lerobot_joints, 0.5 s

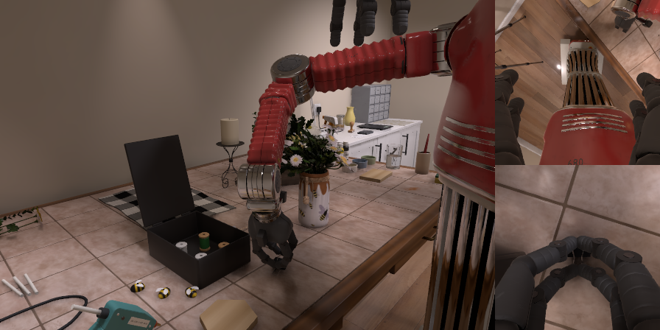R joints 84 18 -121 89 -93 81 100, 420 -159 36, -18 -38 -91, -90 44 0, 0, tips 18 -6 146, 18 6 147, -18 6 146, -18 -5 145. L joints 123 27 -81 113 -55 99 1, 324 59 501, 0 0 -100, 0 -100 0, 126, tips 18 74 147, 18 -74 147, -18 -74 147, -18 74 147. Torso joints 504. Camera 479 542 448, 1 -97 -26, -100 0 -2
{"right_j1.pos": 84.4, "right_j2.pos": 17.8, "right_j3.pos": -121.3, "right_j4.pos": 89.5, "right_j5.pos": -93.0, "right_j6.pos": 80.9, "right_j7.pos": 100.3, "right_grip.pos": 0, "right_thumb_x.pos": 18.4, "right_thumb_y.pos": -6.3, "right_thumb_z.pos": 146.5, "right_index_x.pos": 18.4, "right_index_y.pos": 6.1, "right_index_z.pos": 146.7, "right_middle_x.pos": -18.4, "right_middle_y.pos": 5.6, "right_middle_z.pos": 145.6, "right_ring_x.pos": -18.4, "right_ring_y.pos": -5.3, "right_ring_z.pos": 145.4, "left_j1.pos": 122.8, "left_j2.pos": 27.5, "left_j3.pos": -80.6, "left_j4.pos": 113.3, "left_j5.pos": -54.7, "left_j6.pos": 99.4, "left_j7.pos": 1.1, "left_grip.pos": 100, "left_thumb_x.pos": 18.4, "left_thumb_y.pos": 74.0, "left_thumb_z.pos": 146.6, "left_index_x.pos": 18.4, "left_index_y.pos": -74.0, "left_index_z.pos": 146.6, "left_middle_x.pos": -18.4, "left_middle_y.pos": -74.0, "left_middle_z.pos": 146.6, "left_ring_x.pos": -18.4, "left_ring_y.pos": 74.1, "left_ring_z.pos": 146.5, "t1.pos": 504.5}

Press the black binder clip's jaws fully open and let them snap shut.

{"right_j1.pos": 82.9, "right_j2.pos": 17.3, "right_j3.pos": -121.9, "right_j4.pos": 87.8, "right_j5.pos": -93.7, "right_j6.pos": 80.1, "right_j7.pos": 99.7, "right_grip.pos": 0, "right_thumb_x.pos": 18.4, "right_thumb_y.pos": -3.3, "right_thumb_z.pos": 144.5, "right_index_x.pos": 18.4, "right_index_y.pos": 1.0, "right_index_z.pos": 144.7, "right_middle_x.pos": -18.4, "right_middle_y.pos": 3.5, "right_middle_z.pos": 144.4, "right_ring_x.pos": -18.4, "right_ring_y.pos": -3.1, "right_ring_z.pos": 144.7, "left_j1.pos": 122.8, "left_j2.pos": 27.3, "left_j3.pos": -80.7, "left_j4.pos": 112.9, "left_j5.pos": -54.7, "left_j6.pos": 99.5, "left_j7.pos": 0.9, "left_grip.pos": 100, "left_thumb_x.pos": 18.4, "left_thumb_y.pos": 74.0, "left_thumb_z.pos": 146.6, "left_index_x.pos": 18.4, "left_index_y.pos": -74.0, "left_index_z.pos": 146.6, "left_middle_x.pos": -18.4, "left_middle_y.pos": -74.0, "left_middle_z.pos": 146.6, "left_ring_x.pos": -18.4, "left_ring_y.pos": 74.1, "left_ring_z.pos": 146.5, "t1.pos": 503.8}
